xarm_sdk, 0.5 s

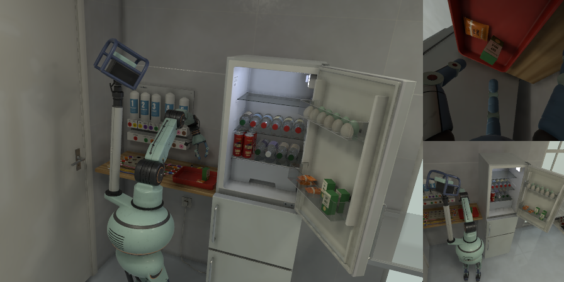R 595 118 164, 0 -49 -87, 99 12 -7, 105, tips 0 -62 147, 97 56 127, -7 4 147. Base. Camera -1008 -1079 925, 77 55 -31, 60 -80 7
arm.set_servo_cartesian([594.6, 118.0, 164.3, -175.6, 29.3, 99.3])
arm.set_gripper_position(631)
arm.move_thumb(0.0, -61.8, 146.9)
arm.move_index(97.3, 56.3, 126.9)
arm.move_middle(-6.9, 4.0, 146.7)
base.move(0.0, 0.0, 0.0)

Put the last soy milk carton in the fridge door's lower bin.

arm.set_servo_cartesian([600.4, 85.7, 103.1, -175.7, 29.3, 99.3])
arm.move_index(97.6, 56.4, 126.5)
arm.move_middle(-7.1, 4.4, 147.1)
base.move(-0.1, -0.3, 0.0)
